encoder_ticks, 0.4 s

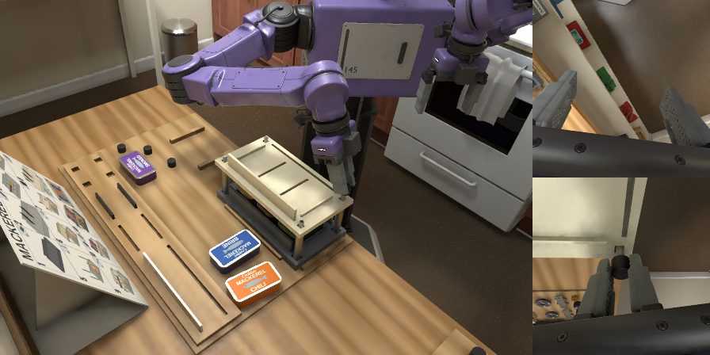R joints 75 52 116 116 -63 -103 40, 493 -132 165, 21 28 -93, -79 61 0, 20. L joints 142 40 68 123 100 99 -137, 346 97 258, 0 0 -100, 0 100 0, 94. Torso joints 753. Base. Camera 1132 -341 757, -74 6 -67, 4 100 4
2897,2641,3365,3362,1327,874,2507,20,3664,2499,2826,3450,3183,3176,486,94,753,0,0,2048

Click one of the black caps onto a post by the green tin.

2892,2641,3364,3363,1319,881,2502,0,3664,2498,2827,3450,3184,3176,486,94,753,0,0,2048
